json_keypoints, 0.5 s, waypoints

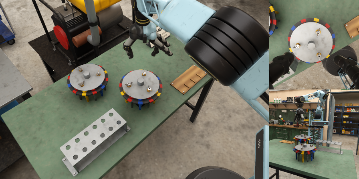R 717 -308 341, -1 -1 -100, -89 -45 2, 84, tips 0 -54 176, 30 125 157, 0 53 178, -30 124 157. Base. Camera 499 382 1036, 21 -56 -80, -94 -35 0
{"arm": {"points": [718.1, -306.6, 461.2, 763.0, -284.6, 340.3, 670.0, -331.0, 342.0], "thumb": [0.0, -54.3, 176.0], "index": [30.3, 125.1, 156.6], "middle": [0.0, 52.9, 178.4], "ring": [-30.3, 124.5, 157.0]}, "base": [0.0, 0.0, 0.000]}

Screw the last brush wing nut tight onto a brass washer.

{"arm": {"points": [720.1, -295.9, 483.2, 767.6, -271.9, 362.5, 669.8, -320.7, 363.8], "thumb": [0.0, -57.5, 175.9], "index": [30.3, 124.7, 156.6], "middle": [0.0, 54.9, 178.3], "ring": [-30.3, 124.6, 157.0]}, "base": [-0.1, 0.0, 0.000]}
